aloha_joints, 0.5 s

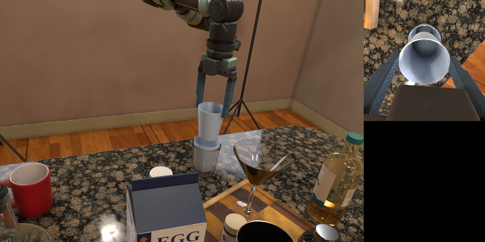R joints 0 109 -95 84 -71 87 -98, 413 323 1117, 0 0 -100, 1 -100 0, 71. Torso joints 649. Camera 1012 699 1441, -70 -55 -47, -65 75 9
[0.004, 1.898, -1.655, 1.458, -1.231, 1.527, -1.716, 0.89, 0.649]

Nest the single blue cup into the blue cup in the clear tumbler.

[0.007, 1.821, -1.723, 1.505, -1.310, 1.435, -1.688, 0.87, 0.649]
